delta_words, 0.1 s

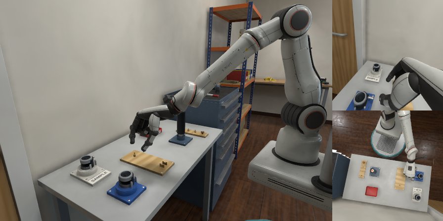R -115 341 709, -38 89 -25, -75 -14 64, 28, tips 21 32 177, 21 101 178, 9 62 105, -14 57 94, -30 56 85. Base. Camera 1282, 0 28 96, 100 1 0

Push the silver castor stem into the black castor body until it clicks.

done
